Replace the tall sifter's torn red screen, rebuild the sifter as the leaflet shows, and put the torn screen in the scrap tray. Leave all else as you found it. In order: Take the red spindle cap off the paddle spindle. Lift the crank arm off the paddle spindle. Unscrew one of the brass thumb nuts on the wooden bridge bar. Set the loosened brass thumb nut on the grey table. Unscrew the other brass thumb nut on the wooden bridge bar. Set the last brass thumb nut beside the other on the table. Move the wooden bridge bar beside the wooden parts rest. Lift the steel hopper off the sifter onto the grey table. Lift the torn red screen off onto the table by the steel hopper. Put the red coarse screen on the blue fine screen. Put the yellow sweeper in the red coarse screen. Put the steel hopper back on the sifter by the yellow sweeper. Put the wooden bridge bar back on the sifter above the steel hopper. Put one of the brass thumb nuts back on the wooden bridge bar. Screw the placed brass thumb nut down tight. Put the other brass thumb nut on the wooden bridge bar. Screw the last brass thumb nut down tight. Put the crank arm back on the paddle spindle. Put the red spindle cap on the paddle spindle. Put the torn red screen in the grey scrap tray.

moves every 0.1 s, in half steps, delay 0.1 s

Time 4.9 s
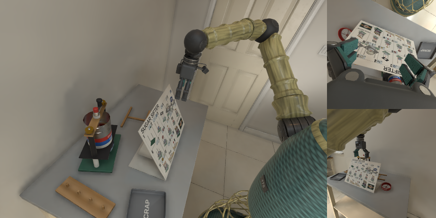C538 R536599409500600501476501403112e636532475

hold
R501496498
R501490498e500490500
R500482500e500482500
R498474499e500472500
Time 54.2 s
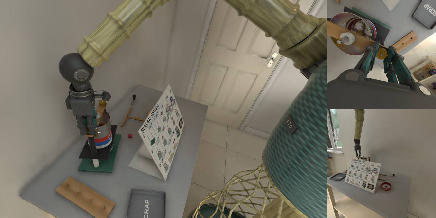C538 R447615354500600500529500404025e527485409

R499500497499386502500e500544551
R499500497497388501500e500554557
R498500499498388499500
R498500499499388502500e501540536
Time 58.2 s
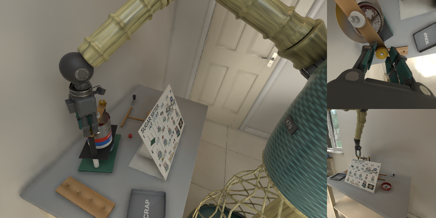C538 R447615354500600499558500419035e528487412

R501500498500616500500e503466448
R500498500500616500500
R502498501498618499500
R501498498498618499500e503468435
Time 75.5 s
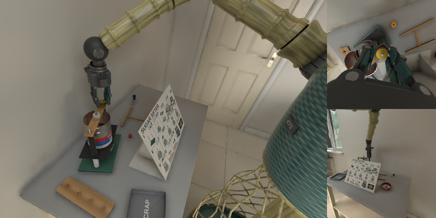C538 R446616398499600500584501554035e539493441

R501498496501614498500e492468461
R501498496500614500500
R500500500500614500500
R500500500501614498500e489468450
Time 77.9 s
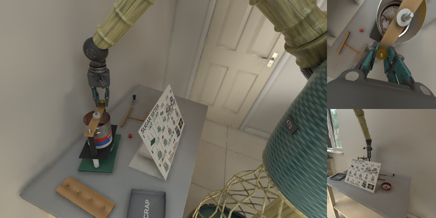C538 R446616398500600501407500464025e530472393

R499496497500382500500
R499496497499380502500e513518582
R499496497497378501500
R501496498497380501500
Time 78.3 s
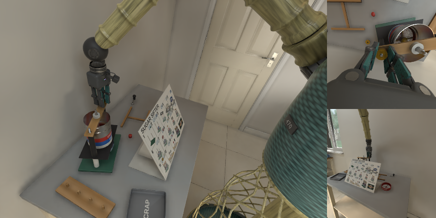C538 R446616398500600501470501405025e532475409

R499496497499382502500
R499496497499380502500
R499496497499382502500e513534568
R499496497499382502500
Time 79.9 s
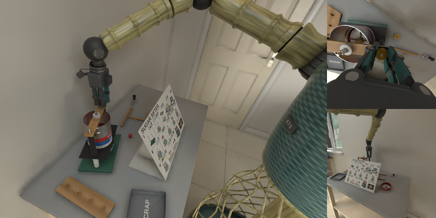C538 R446616398500600500504500600025e541506451

R500496500499496502500
hold
hold
R500500500500500500500
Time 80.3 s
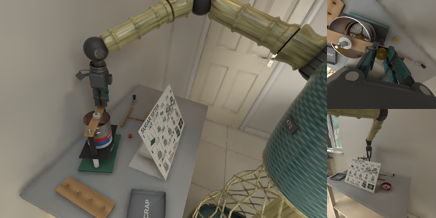C538 R446616398500600500493500600025e542509453

hold
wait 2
R500500500500500500500
hold
hold
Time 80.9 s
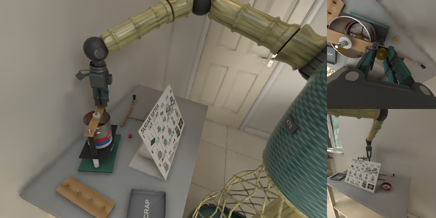C538 R446616398500600500492500600025e542509453

hold
R500500500500502500510
hold
hold
hold
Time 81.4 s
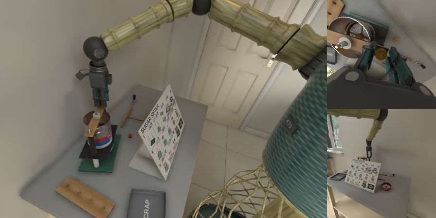C538 R446616398500600500493500600035e542509453

hold
R501500496500528500500e494466479
R501498498498572499500e489440463
R499492497498598499500
R501496498500606500500
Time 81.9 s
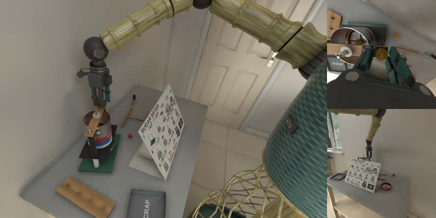C538 R445615398500600499527501596035e541503449

R500500500501608498500e494472475
R499500502501610498500
R500498500500610500500
R501496496500608500500e495468471
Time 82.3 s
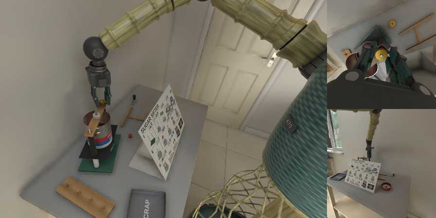C538 R445615398500600500589500546035e539496443

R501498496500608500500
R500500500500610500500
R500500500498612499500e492468461
R501498498499614497500
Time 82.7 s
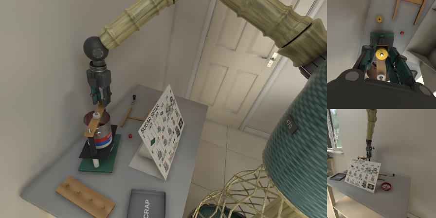C538 R446615398500600500594500467035e537488435

R501498498501614498500
R500498500500616500500e490466448
R500500500500618500500
R500498500500620500500
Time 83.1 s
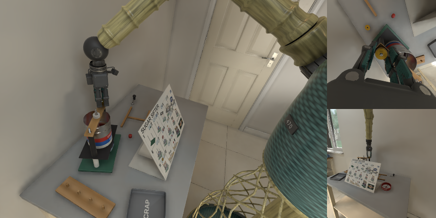C538 R446615398500600500535500406035e535481425

R501500498499618497500
R501498498499618497500e491478438
R501500498501618498500
R500500500500620500500
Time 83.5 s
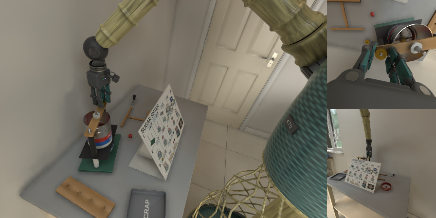C538 R446615398500600499450500413035e533475411

R500498500500620500500e492484430
R501498498501618498500
R501500498501618498500
R500500500500592500487
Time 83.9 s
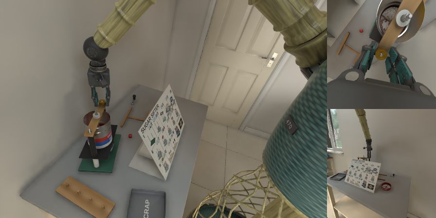C538 R446615398500600500401500486035e531472396

R500498500500544500500
hold
R500498500500500500492
R500498500500472500500e503500524
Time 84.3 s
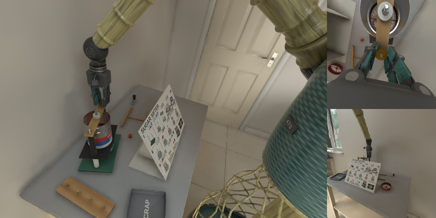C538 R446615398500600500401500517027e530472388

R500498500502424501500
R500498500500392500500
R500498500499382502500e511508580
R498498499499380502500
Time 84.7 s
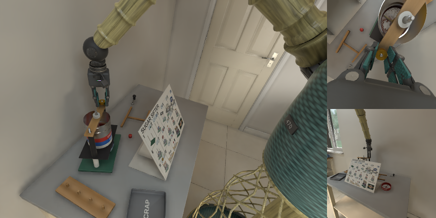C538 R446615398500600500408500460027e531472396

R498498499499378502500
R498498499499380502500
R498498499500380500500e511526580
R496498499500380500500
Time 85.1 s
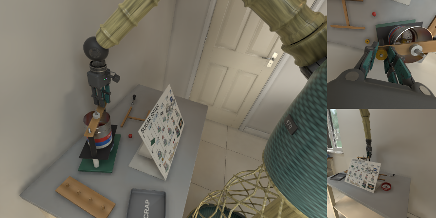C538 R446615398500600501474501403027e533475411

R496498499497378501500
R496498499497382501500
R497498497497384501500
R497498497497384501500e512538559
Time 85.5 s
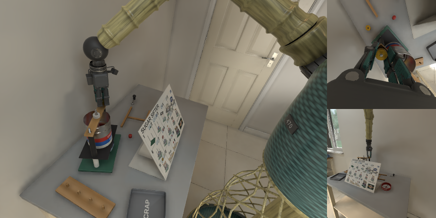C538 R446615398501600501559500419027e535481425

R497498497497386501500
R499498497497386501500
R499498497497388501500e511538548
R499498496499390502500e510548552
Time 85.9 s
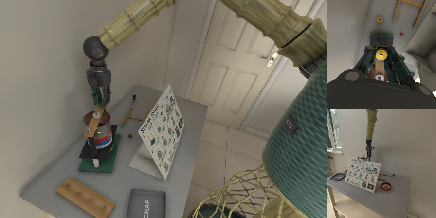C538 R446615398500600501600500492027e537488435

R499498496499390502500
R499498497498390499500e510542539
R499498496498392499500
R501498496497390501500e509534530
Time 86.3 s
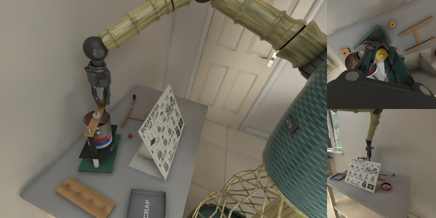C538 R446615398500600500574500567027e539497444

R501498496499392502500e509532528
R501498496500396500500e511564542
R501498498500416500500e514576547
R503498499498456499500
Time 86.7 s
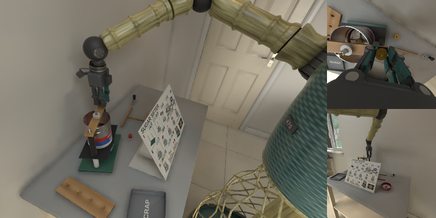C538 R445615398500600501506499600027e541506451

hold
R501498498
hold
R503498499500500500510
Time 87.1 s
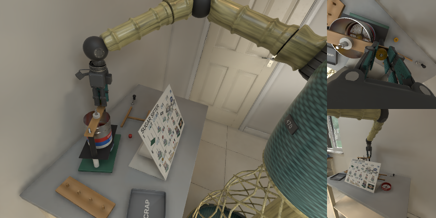C538 R445615398500600500494500600027e542512454

R502498501500500500508
hold
hold
R499500496498520499500e496480488
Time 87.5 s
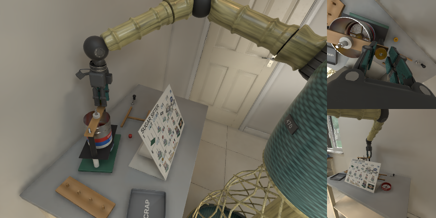C538 R446615398500600500494500600035e542512454

R499500496498562499500e485430455
R499498497500596500500e484420446
R498494499500608500500
R502498501501610498500
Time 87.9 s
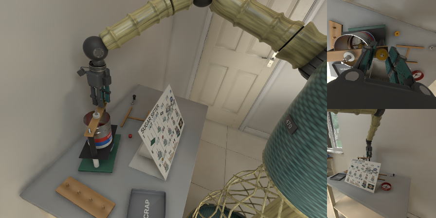C538 R445615397500600500543500590035e540501447

R501500503501610498500
R500500500500608500500e494470473
R501498498500608500500
R501498498500608500500
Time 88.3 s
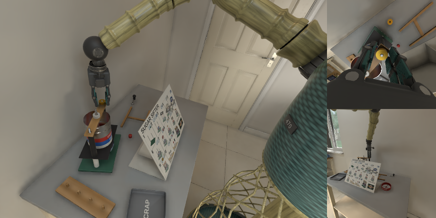C538 R445615398500600500595500530035e539493441

R501498498498610499500e491468463
R500500500498614499500
R500500500501614498500e491468457
R501498498501614498500
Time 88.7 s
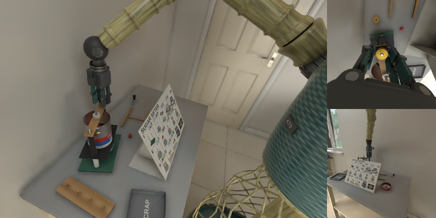C538 R445615398500600499586500449035e537486433

R501498498500614500500
R501500498500616500500
R500498500499618497500e491472440
R500500500499618497500
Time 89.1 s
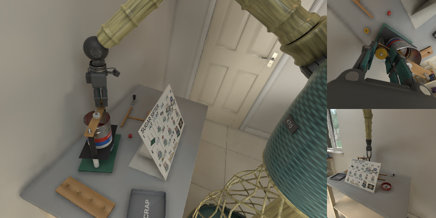C538 R446615398500600500516500401035e535479421

R500500500500618500500e490476435
R501498498500618500500
R501498498501620498500
R500498500501620498500e491486427
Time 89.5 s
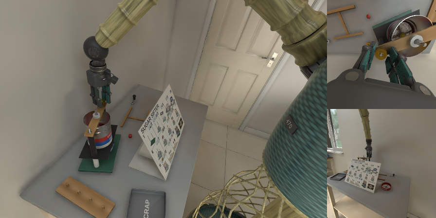C538 R446615398500600499433499425035e532474408

R500500500500618500500
R502500501500618500500
R503500499501620498500
R501500498501618498500e492502430
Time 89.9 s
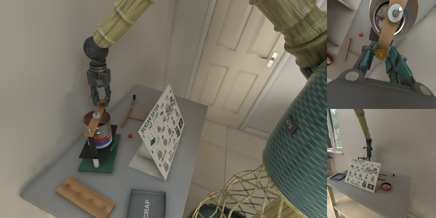C538 R446615398500600500400500506035e530472392

R499498497500596500487
R500498500500550500500
hold
hold
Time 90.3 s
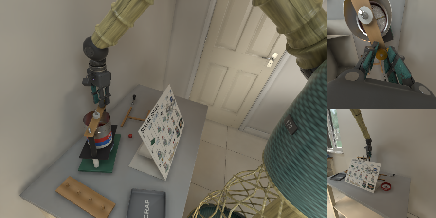C538 R446615398500600500419500558027e529472380

R499500502500476500500
R499500502500430500492
R499500502499394502500
R499500502499380502500
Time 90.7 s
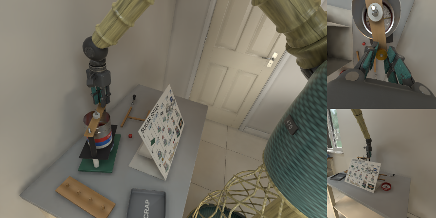C538 R446615398501600500404501528027e529472384

R497500501499378502500
R497500501499378502500e511508582
R497500501499378502500
R496500501499378502500
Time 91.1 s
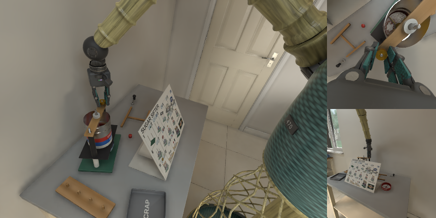C538 R446615398501600500418501442027e531472399

R496500499499380502500e512520578
R496500499499380502500
R496500499499378502500
R494500498499378502500
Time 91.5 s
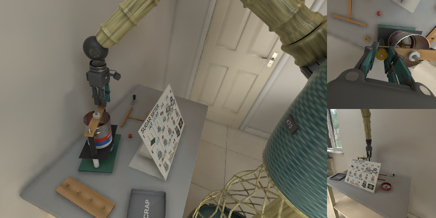C538 R446615398501600501483501401027e534476414

R495500496497380501500e514536572
R495498496497380501500
R497498497497378501500
R497498495497382501500e513538557
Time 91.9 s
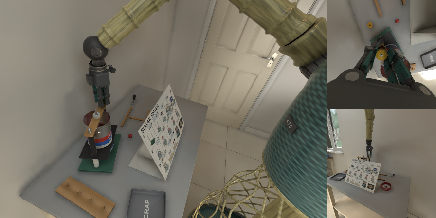C538 R446615398501600501574500433027e536483428

R497498495497384501500
R497498495497386501500
R499500496497388501500e511544548
R499498496499390502500e513548551
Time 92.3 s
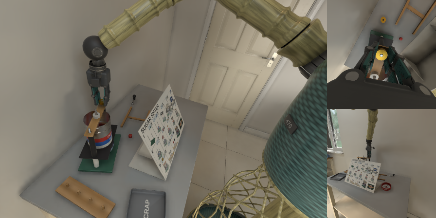C538 R446615398501600500599499512027e538490437

R499498496499390502500
R499498496497390501500e508538534
R499498496498390499500
R501498496498392499500
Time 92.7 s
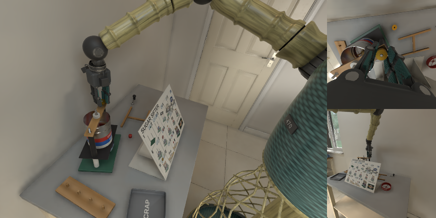C538 R445615398500600500559500580027e540499446

R501500496499394502500e513550538
R501498498499416502500e513568544
R500498500498456499500
hold
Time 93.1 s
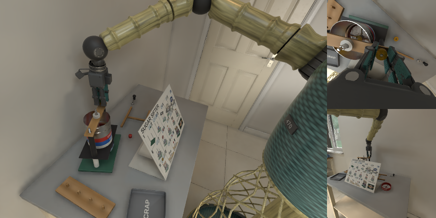C538 R445615397500600500496500600027e542508452

hold
R500500500500502500510
R500500500500502500508
hold
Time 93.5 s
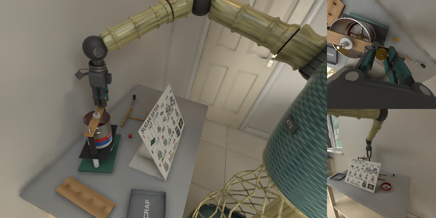C538 R445615398500600500494500600034e542510453

hold
R501498498500504500500
R501498498500538500500e496462480
R501500498500580500500e492442466
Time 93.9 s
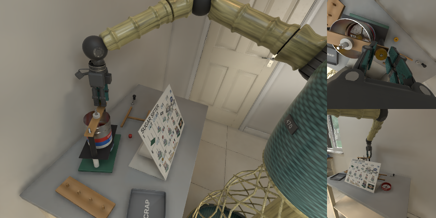C538 R445615398500600500499500600035e542510453

R499496497500600500500
R501498498500606500500
R500498500500608500500e495470477
R500500500500608500500
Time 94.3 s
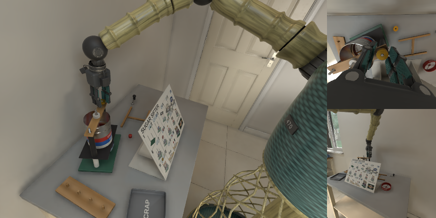C538 R445615397500600500567500574035e540500446

R502500501498610499500
R501498498500608500500e494470473
R501498498500608500500
R501498498500610500500
